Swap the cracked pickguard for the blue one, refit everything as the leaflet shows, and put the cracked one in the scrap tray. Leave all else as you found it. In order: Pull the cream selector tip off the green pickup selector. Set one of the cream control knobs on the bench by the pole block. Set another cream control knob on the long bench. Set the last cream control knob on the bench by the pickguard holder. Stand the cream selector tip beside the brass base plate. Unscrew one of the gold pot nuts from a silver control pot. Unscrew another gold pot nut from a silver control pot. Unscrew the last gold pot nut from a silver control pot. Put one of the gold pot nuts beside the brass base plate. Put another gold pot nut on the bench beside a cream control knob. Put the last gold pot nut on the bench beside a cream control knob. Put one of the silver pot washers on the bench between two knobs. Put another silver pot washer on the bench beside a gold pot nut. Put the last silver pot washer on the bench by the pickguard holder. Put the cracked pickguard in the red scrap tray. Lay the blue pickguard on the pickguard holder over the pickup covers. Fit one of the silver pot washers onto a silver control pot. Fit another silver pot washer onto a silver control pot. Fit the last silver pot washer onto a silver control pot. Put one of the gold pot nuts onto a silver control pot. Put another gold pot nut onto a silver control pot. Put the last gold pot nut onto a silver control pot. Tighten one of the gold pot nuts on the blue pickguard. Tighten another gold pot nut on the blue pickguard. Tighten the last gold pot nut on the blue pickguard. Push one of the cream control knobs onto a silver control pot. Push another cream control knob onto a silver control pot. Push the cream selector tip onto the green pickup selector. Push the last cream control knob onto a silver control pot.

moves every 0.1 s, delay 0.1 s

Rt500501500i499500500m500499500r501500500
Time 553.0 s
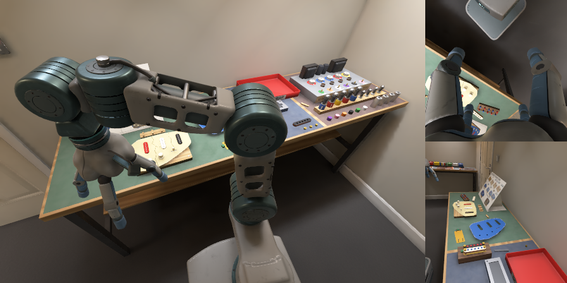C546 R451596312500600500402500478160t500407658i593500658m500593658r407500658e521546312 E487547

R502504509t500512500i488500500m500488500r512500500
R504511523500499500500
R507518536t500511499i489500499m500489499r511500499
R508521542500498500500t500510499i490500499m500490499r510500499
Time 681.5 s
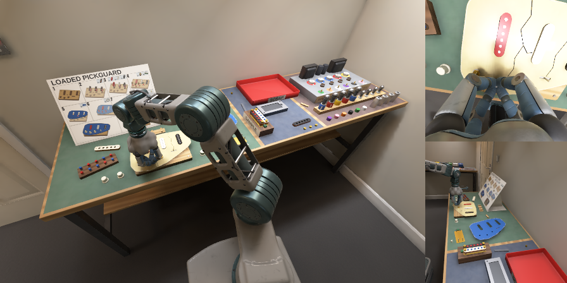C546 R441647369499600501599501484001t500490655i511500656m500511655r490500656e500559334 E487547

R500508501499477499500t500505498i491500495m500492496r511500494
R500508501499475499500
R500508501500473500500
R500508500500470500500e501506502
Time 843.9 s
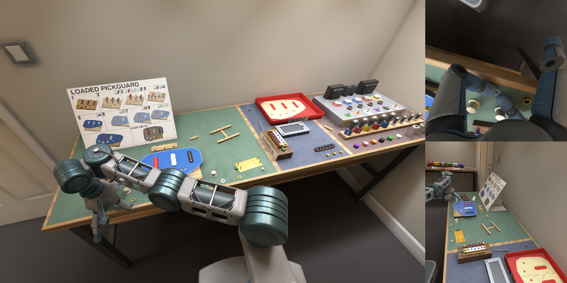C544 R415662336505598517404500527007t500487627i620500642m500513627r383500644e475612324 E497544

hold
hold
hold
R500491500499497500500
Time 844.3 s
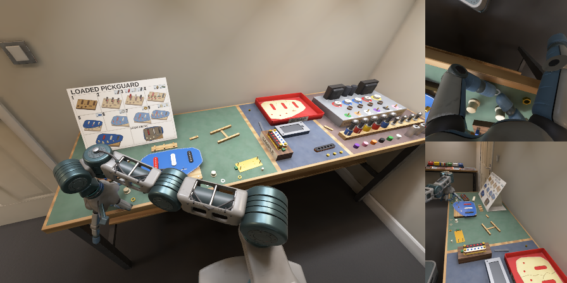C544 R415662336505598517404500527007t500487627i621500640m500513627r381500642e475612324 E497544

R502481502499493500500e500477503
R509473509498485500500
R517473516497477499500
R526480525497471499500e528481517
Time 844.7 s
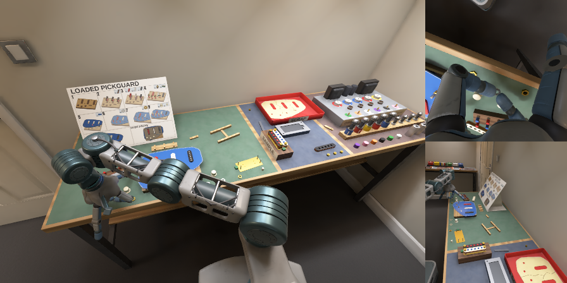C544 R419651340501599515400501506007t500487627i622500640m500513628r381500642e479601327 E497544

R531491530497469499500e535493519
R534496532497468500500e538497520
R534497532498469500500e535499519
R530497529499474500500e530499516
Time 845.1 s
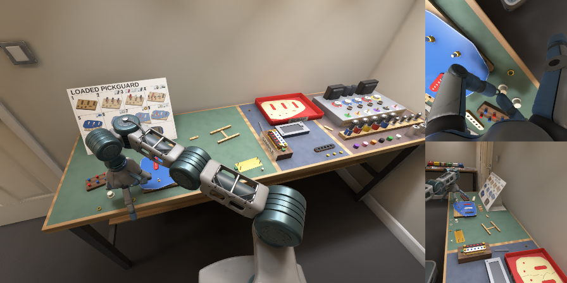C544 R433649353495599511409500459007t500487627i622500640m500513628r381500642e494599335 E497544

R524498524499481500500e525500512
R514499513
R505500504500498500500
hold
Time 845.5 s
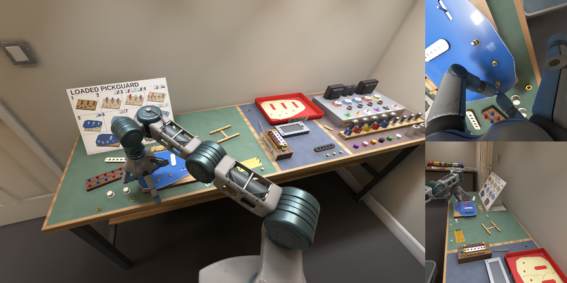C544 R440648359493599509417500444007t500487627i622500640m500513628r381500642e501599338 E497544

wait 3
R500500500
hold
hold
R500505500
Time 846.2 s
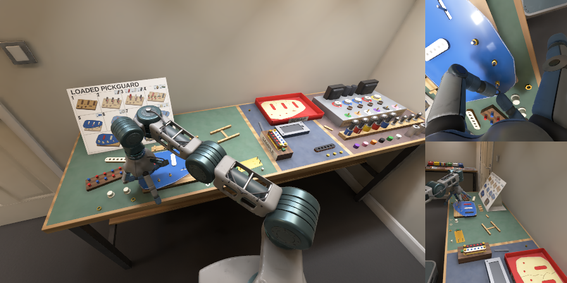C544 R440648359494599509417500444007t500487627i622500640m500513628r381500642e501599338 E497544

R500510499
R500511499
R501510500e504512498
R501509500e504511498
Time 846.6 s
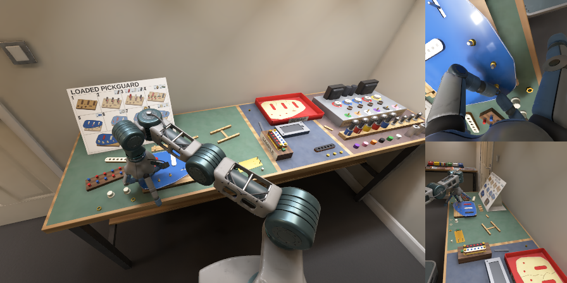C544 R440652359494599509417500444007t500487627i622500640m500513628r381500642e502604338 E497544

R501508500e501508500
Re502505499
hold
R500500500
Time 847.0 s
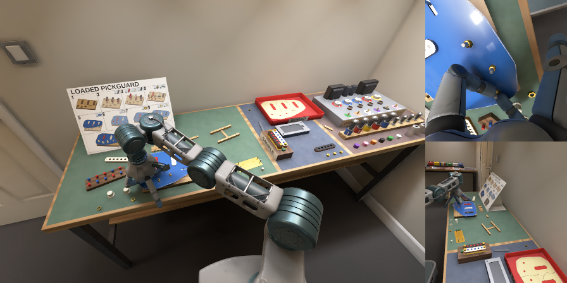C544 R440655359494599509417500444007t500487627i622500640m500513628r381500642e502606338 E497544

hold
Rt500503498i503500497m500495496r499500499
Rt500501499i501500499m500498499
R500499500t500499500i499500500m500501500r501500500
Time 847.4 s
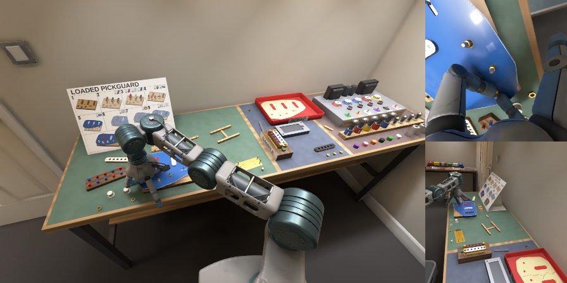C544 R440655359494599509417500444007t500487627i623500639m500513628r380500642e502606338 E497544

Rt500496500m500504500r501500500
Rt500494500i499500501m500506500
Rt500494500m500506500r498500498
Ri503500499
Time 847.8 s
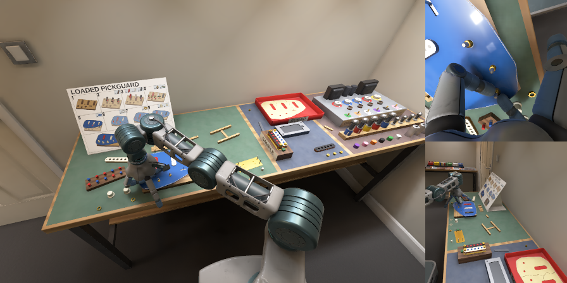C544 R440655359494599509417500444016t500483627i621500640m500517628r381500642e502606338 E497544

Rr497500498
Ri502500499
Rr497500498
R500498500r498500498
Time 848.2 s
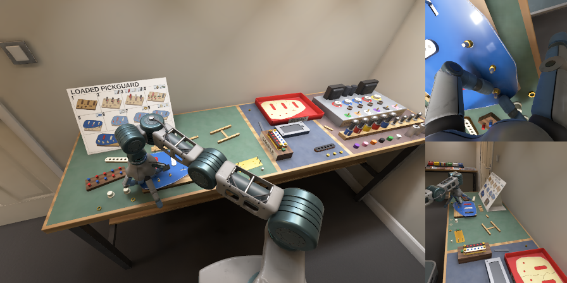C544 R440655359494599509417500444021t500480627i624500638m500520628r378500640e502606338 E497544

R500492500
R501483500
R506472500
R514466500500501500500
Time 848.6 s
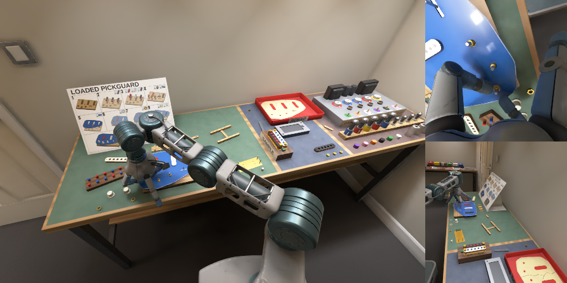C544 R440649359494599509417500444021t500480627i624500638m500520628r376500638e503599337 E497544

R532473501501502500500
R549486503501503500500
R559495504500503500500
R560499503500503500500e555501480
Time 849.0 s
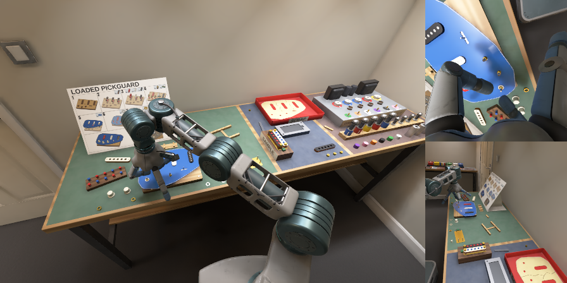C544 R456640360493599511415500447021t500480627i624500638m500520628r376500638e519592334 E497544

R559501502500504500500e555503474
R560500502501504500500e549504473
R558501503501503500500e543503476
R558502502500504500500e540501475
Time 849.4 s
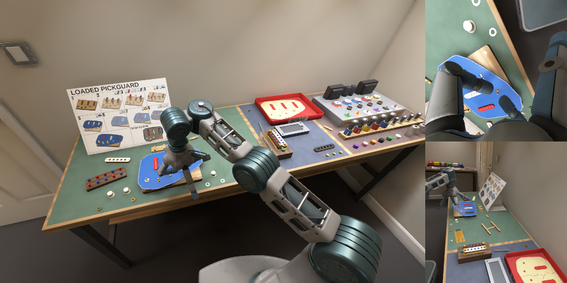C544 R481640361493599513413500451021t500480627i624500638m500520628r376500638e541594323 E497544

R559500502500504501500e538501475
R558503502500503500500e534502474
R553514503500503500500e527515474
R544526503500503500500e520525480
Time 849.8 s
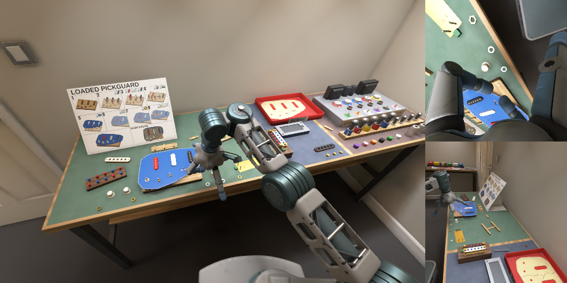C544 R506641362492599515410500456021t500480627i624500638m500520628r376500638e555597311 E497544

R527533501500503500500
R510533501
R501519500
R500506500
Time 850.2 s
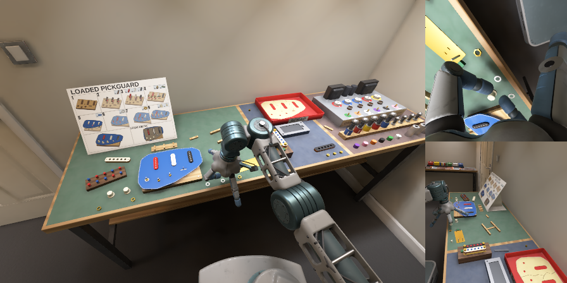C544 R516654362492599515409499458021t500480627i624500638m500520628r376500638e558608308 E497544

hold
hold
R500500500499500500500
hold
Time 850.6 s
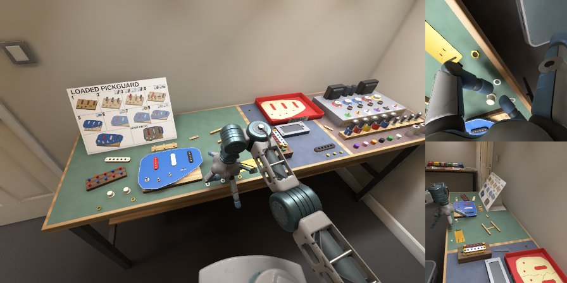C544 R516654362493599515409500459021t500480627i624500638m500520628r376500638e558608309 E497544

hold
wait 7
R501499501
R501498501501500500500
hold
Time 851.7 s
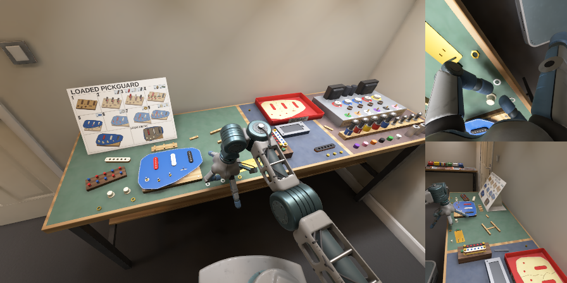C544 R516654362493599515409499459021t500480627i624500638m500520628r376500638e558608309 E497544

R500499500
hold
hold
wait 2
R500503500
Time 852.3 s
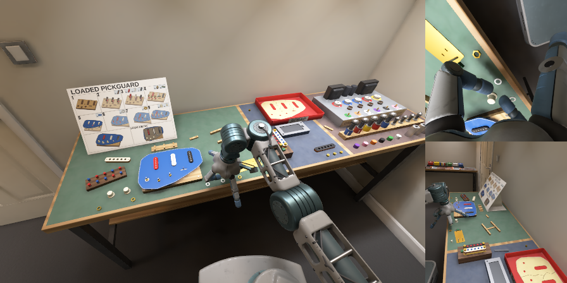C544 R516654363493599515409500459021t500480627i624500638m500520628r376500638e558608309 E497544

R500509500e500509499
R500516500e500516500
R500518500e500518499
R500515500e500515500
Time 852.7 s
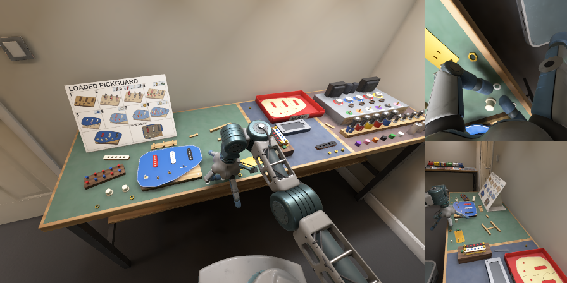C544 R516654363493599515409500459021t500480627i624500638m500520628r376500638e558608308 E497544

R500508500e500508499
Re500503500
hold
hold
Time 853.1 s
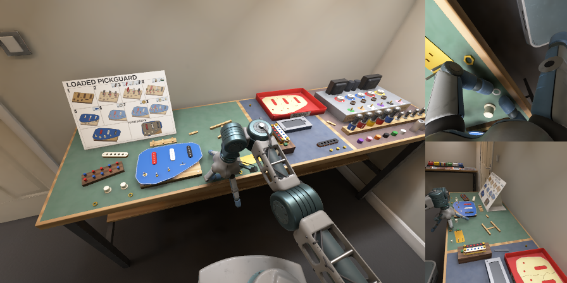C544 R516653363493599515409500459020t500480627i624500638m500520627r376500638e558608308 E497544

hold
Rt500503501m500497501
Rt500504501m500495501
Rt500505500m500495500
Rt500505500m500495500
Rt500505500m500495500
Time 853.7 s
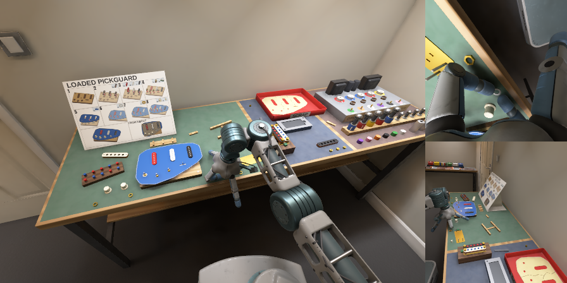C544 R516654363493599515409500459011t500485627i624500638m500515627r376500638e558608308 E497544

Rt500504501m500495501
Rt500499500m500499500
Rt500501498i499500501m500497497r501500501
Rt500503496i495500504m500495494r505500504
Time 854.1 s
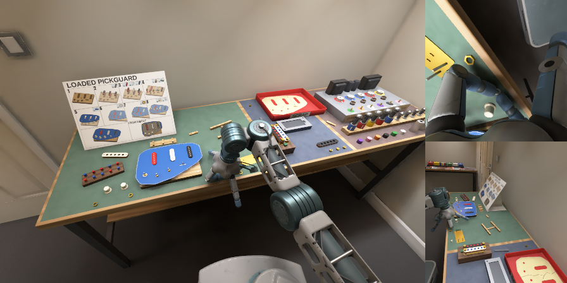C544 R516653363493599515409500459007t500487628i624500638m500513628r376500638e558608309 E497544

Ri493500506r507500506
Ri493500506r507500506
Rt500504497i493500505r507500505
Ri493500505r507500505
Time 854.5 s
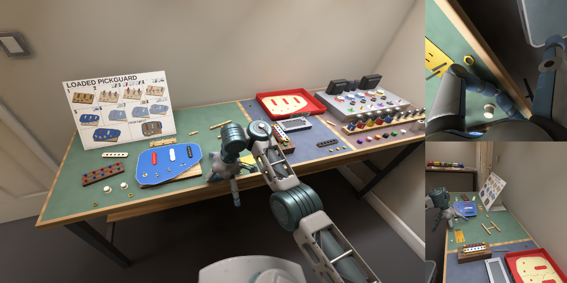C544 R516654363493599515409500459007t500487627i617500644m500513627r383500644e558608308 E497544

Ri493500505r507500505
Ri493500505r507500505
Ri502500498r498500498
Ri504500497
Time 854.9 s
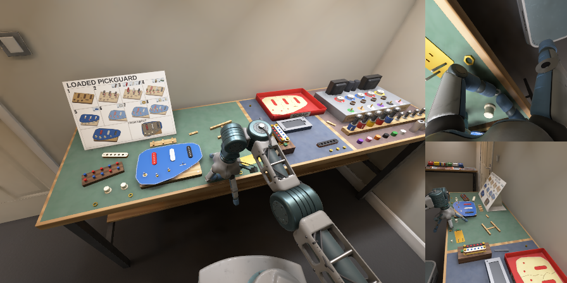C544 R516654363493599515409500459007t500487627i609500650m500513627r389500649e558608308 E497544

Rr497500498
Ri506500496r494500496
Ri505500496r494500496
Rr498500498
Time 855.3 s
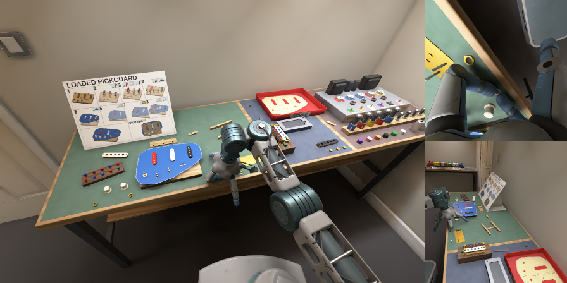C544 R516654363493599515409500459007t500487627i616500645m500513627r384500645e558608308 E497544

Rr498500498
Ri503500497r498500498
hold
hold
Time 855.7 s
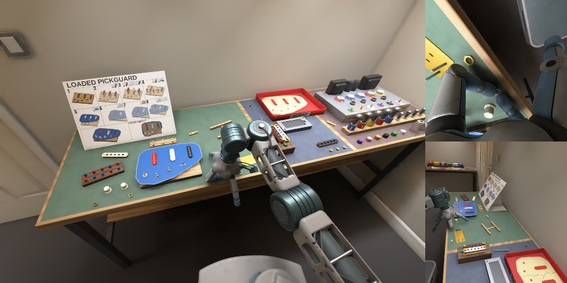C544 R516654363493599515409500459007t500487627i619500642m500513627r381500642e558608308 E497544

R499491500
R496481499500498499500
R481479499499494499500
R465484498499491499500
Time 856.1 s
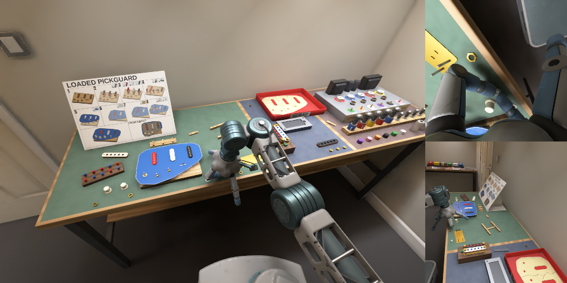C544 R514649362493599515410500456007t500487627i620500641m500513627r380500642e556601310 E497544

R453489498499488499500
R448492496499485499500
R445494497499484499500
R445495497499484499500
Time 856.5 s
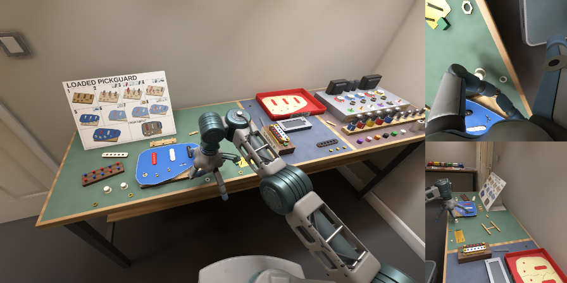C544 R494644361492599511420500440007t500487627i620500641m500513627r380500641e546596318 E497544

R445495496499484499500
R445495496500484500500
R445494497500485500500
R448495497500487500500
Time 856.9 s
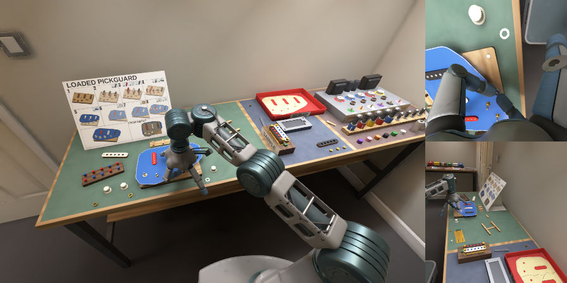C544 R470642360492599507437500422007t500487627i620500641m500513627r380500641e530592328 E497544

R455495497500489501500
R465496497500493501500
R480498499500497501500
R493499500501499501500
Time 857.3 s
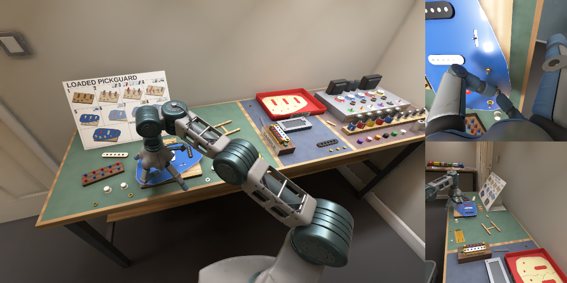C544 R452640358492600504448499414007t500487627i620500641m500513627r380500641e518590332 E497544

hold
hold
hold
hold
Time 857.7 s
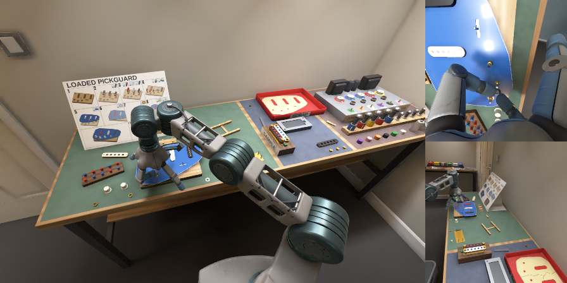C544 R452640358491599505449500414007t500487627i620500641m500513627r380500641e518591331 E497544

hold
hold
R500504500
R501507500
R501509500
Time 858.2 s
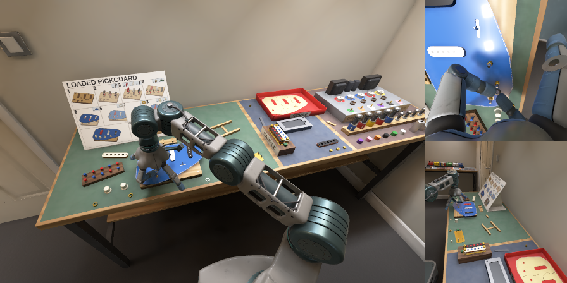C544 R452641358491599505449500414007t500487627i620500641m500513627r380500641e518592331 E497544

R500508500
R499508500
R500508500
R501507500
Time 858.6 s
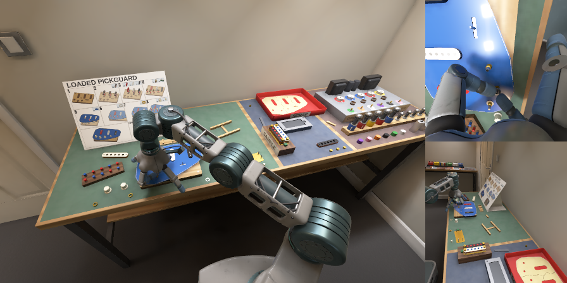C544 R452645358491599505449500414007t500487627i620500641m500513627r380500641e518596332 E497544

R500505500
R500503500
hold
hold
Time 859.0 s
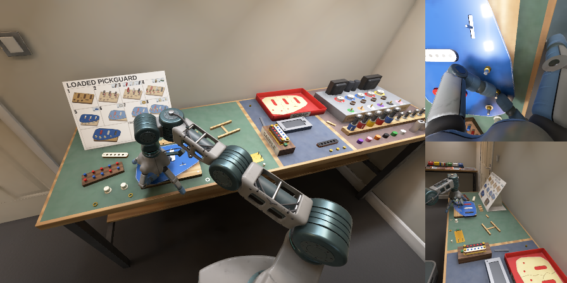C544 R452647358491599505449500414007t500487627i620500641m500513627r380500641e518597331 E497544

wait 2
Rt500502499i502500498m500497498r499500499
Rt500499500i499500500m500500499r499500500
R500499500t500498500i499500500m500502500
Rt500495500i499500501m500505500r501500501
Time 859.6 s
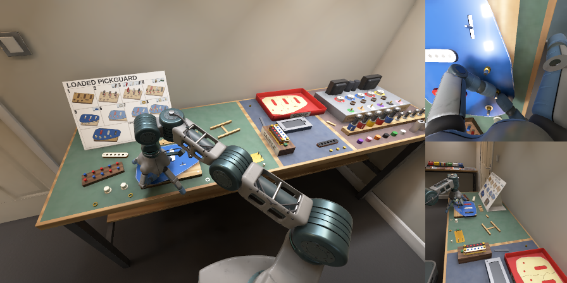C544 R452647358491599505449500414008t500487627i621500640m500513627r379500641e518597331 E497544

Rt500494500i501500500m500506500r500500499
Ri503500499m500505500r498500498
Ri503500498r497500497
hold
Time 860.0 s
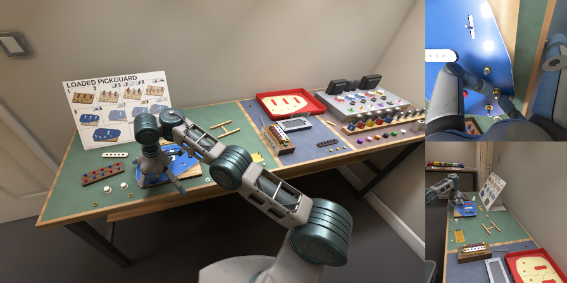C544 R452647358491599505449500414019t500481627i622500640m500519627r379500640e518597332 E497544

Ri501500499r498500498
hold
R500496500
R500489500
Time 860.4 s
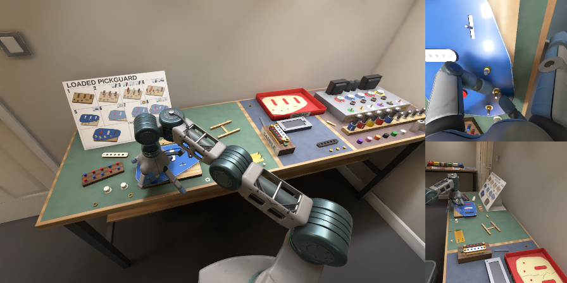C544 R452646358491599505449500414020t500480627i624500638m500520627r376500638e518596331 E497544

R503480500500502500500
R509472501500507500500
R522474500500513500500
R539485500501519499500
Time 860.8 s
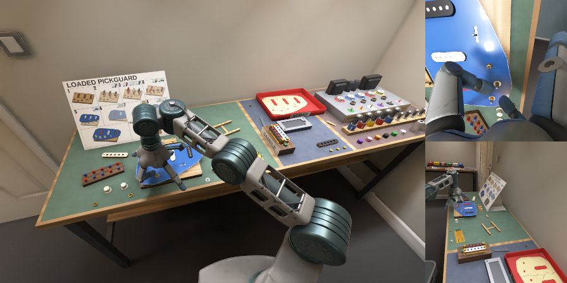C544 R456636358491599506440500420020t500480627i624500638m500520627r376500638e522587330 E497544

R551494500501524499500
R554499500501527500500
R554500500501528500500
R554501500501528500500e533506471
